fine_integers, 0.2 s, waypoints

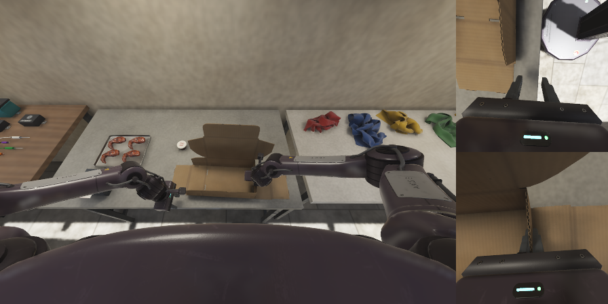R 443 -134 818, 39 -2 -92, -4 -100 0, 2. L 305 239 854, 3 -11 -99, -100 6 -4, 40. Base. Head 0 57. Camera 122 1 1555, 54 0 -84, 0 -100 0
44341,-13391,81785,30677,-634,6319,230,30501,23880,85431,21106,-22523,1611,4025,0,0,0,-15,10002

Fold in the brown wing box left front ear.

44113,-13351,80737,30672,-582,6428,0,28443,22292,85293,21130,-22537,1567,4024,-16,5,-1,-41,9997
